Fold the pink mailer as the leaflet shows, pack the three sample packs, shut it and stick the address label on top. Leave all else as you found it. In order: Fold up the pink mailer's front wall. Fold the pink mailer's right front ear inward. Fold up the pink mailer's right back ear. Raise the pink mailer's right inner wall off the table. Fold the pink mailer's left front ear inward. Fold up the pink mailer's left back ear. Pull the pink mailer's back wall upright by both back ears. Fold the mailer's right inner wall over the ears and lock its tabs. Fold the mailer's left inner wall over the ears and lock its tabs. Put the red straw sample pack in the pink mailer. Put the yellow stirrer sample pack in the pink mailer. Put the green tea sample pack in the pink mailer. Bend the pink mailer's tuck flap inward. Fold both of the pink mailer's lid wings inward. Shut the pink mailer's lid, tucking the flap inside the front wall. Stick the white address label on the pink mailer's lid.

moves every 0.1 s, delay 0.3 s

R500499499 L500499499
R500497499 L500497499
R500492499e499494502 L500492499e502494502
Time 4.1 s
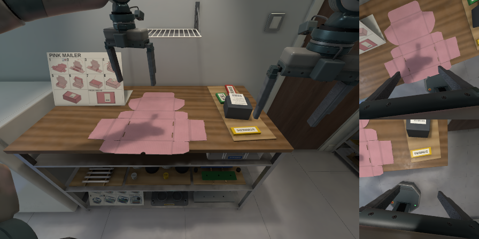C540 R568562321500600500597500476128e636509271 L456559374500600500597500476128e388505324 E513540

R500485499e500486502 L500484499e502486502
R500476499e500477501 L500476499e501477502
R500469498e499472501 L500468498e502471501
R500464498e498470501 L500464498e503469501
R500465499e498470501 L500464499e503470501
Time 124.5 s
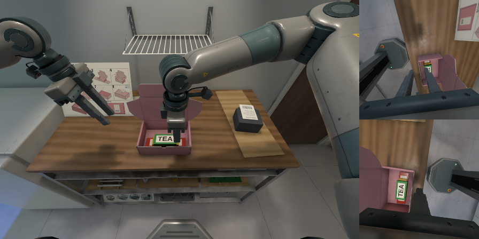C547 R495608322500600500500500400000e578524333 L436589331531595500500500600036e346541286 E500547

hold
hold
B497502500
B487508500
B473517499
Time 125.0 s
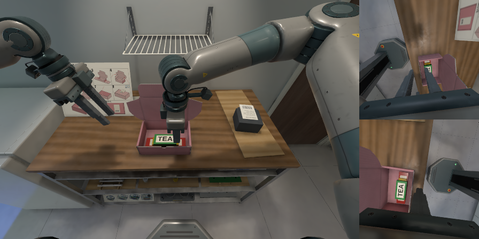C547 R495608322500600500500500400000e577524334 L436588331531595500500500600036e346541286 E500547

B461524499
B454529499
B454529500
B459526500
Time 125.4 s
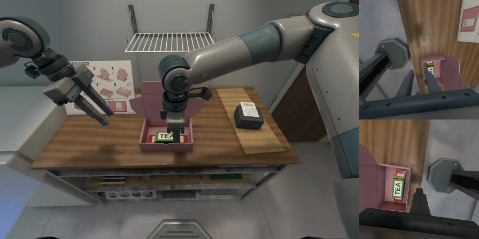C548 R495609321500600499500499400000e577524334 L436588330530595500500500600036e345540286 E500547

B469519500
B483510499
hold
hold
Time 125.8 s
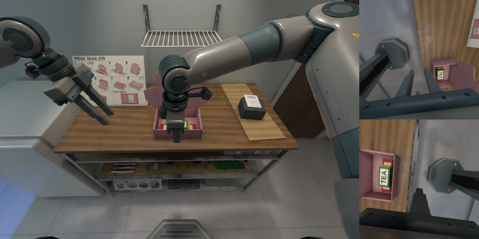C547 R495608322500600500500500400000e579524337 L437588332531595501500499600036e348541289 E500547

R502500500500500500500
R499498497
hold
hold
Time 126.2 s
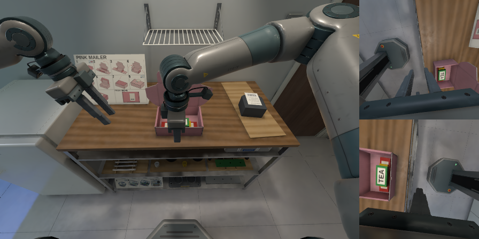C547 R495609322500600500500500400000e578524333 L437589332531595500500500600036e346541286 E500547

hold
hold
L508498525
L513496550
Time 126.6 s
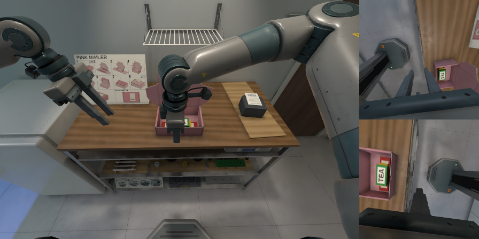C547 R495608322500600500500500400000e578524334 L436588331531595500500500600036e346541286 E500547

L518495572
L521495582e542494554
L523495585
L523496585
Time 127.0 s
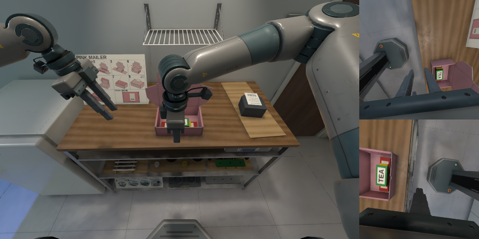C547 R495608322500600500500500400000e577524334 L438588340531595500500500600036e348541290 E500547

L523497585
L522501585
L523511583
L522520577501499501500
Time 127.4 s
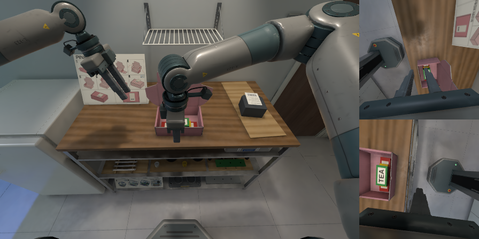C547 R495608322500600500500500400000e577524333 L445586365531595499501501600036e361539306 E500547

L517520555
hold
L504505512
hold
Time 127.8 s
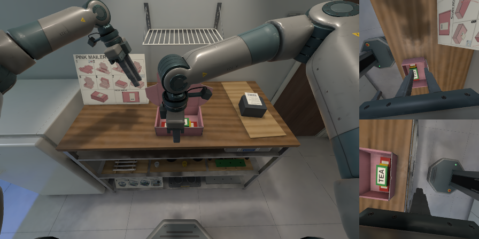C547 R495608322500600500500500400000e577524333 L451590390531595498501502600036e379540321 E500547

hold
hold
hold
R501499499
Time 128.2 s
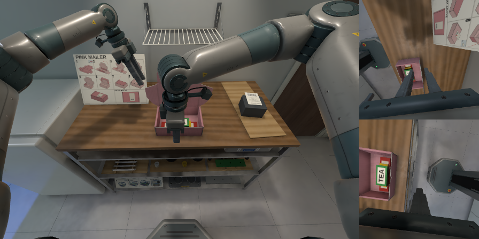C547 R495608321500600500500500400000e577523333 L453592396531595499500501600036e386541326 E500547

R503492509
R508478527
R513466546
R517458557
